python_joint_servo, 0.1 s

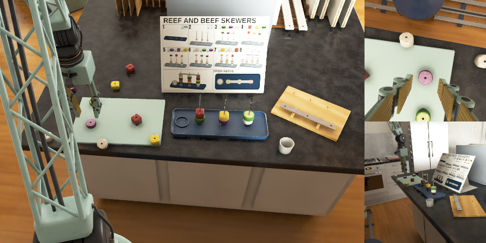R joints -17 29 127 -1 25 16, 591 172 93, 0 -1 -100, -4 100 -1, 57. Torso joints 163. Camera -220 -251 1018, 65 6 -76, 9 -100 -1
arm.servo_j([-0.300, 0.499, 2.214, -0.012, 0.429, 0.274])
arm.gripper.move(0.057)
torso.move(0.163)

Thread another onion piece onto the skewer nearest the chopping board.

arm.servo_j([-0.298, 0.514, 2.219, -0.004, 0.409, 0.265])
